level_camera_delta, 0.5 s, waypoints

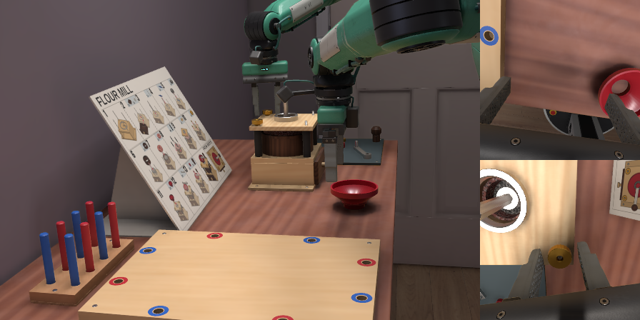R 52 291 1533, 0 100 0, -100 0 8, 40. L 162 328 1124, 0 100 0, 25 0 97, 110. Base. Camera 1253, -1 26 96, 100 6 0

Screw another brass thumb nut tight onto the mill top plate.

R507471508500475501500 B500500500
